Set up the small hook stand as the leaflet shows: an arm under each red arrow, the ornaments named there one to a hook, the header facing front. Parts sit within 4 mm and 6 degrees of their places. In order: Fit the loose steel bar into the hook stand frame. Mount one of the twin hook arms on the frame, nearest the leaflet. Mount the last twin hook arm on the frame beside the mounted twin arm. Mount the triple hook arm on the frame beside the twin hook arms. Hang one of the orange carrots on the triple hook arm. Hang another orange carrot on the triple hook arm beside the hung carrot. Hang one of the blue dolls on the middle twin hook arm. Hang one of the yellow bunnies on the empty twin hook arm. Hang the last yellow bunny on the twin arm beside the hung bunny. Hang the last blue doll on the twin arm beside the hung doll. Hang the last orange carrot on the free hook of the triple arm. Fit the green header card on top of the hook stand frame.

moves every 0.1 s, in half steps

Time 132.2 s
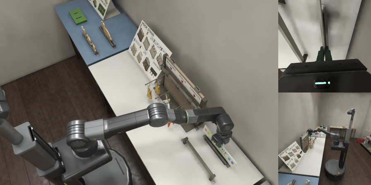C556 R605839375509598484587500549004e510764389

R464396497
R462396497
R460394497
R460394497
R458396505
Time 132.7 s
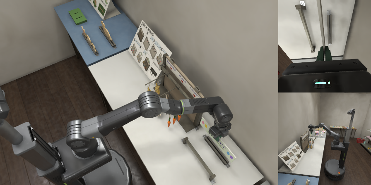C556 R595811374509598484587500549004e500735388

R457400515
R456404531
R453410545
R452420562
R453426570
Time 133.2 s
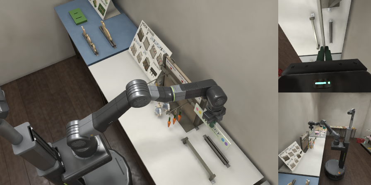C556 R583787386509598484587500549004e487717391

R455430575
R453432576
R453432576
R453432576
R456438579
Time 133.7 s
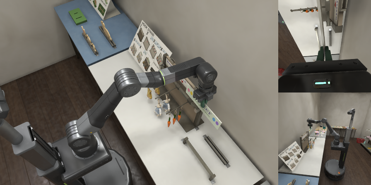C556 R571769406509598483587500549004e476707399

R456444583
R456458589
R457470595
R459484601
R463494603
